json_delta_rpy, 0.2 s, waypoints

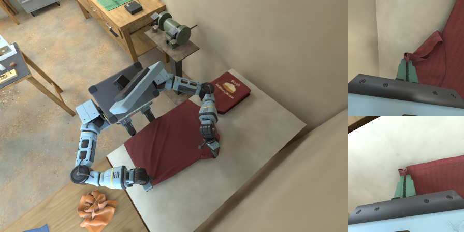R 552 -196 32, 11 -1 -99, -99 5 -11, 4. L 664 265 74, 58 -6 -81, -81 8 -58, 4. Base. Camera 812 -76 1215, -42 23 -88, 58 81 -7

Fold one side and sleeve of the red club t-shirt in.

{"right": {"position": {"x": 0.6, "y": 0.4, "z": 0.5}, "rotation": {"roll": 0.0, "pitch": -1.2, "yaw": 0.0}}, "left": {"position": {"x": 19.0, "y": 3.2, "z": -11.4}, "rotation": {"roll": -0.6, "pitch": -4.3, "yaw": 2.6}}, "base": {"forward": 0.0, "left": -0.1, "turn_left": 0.0}}
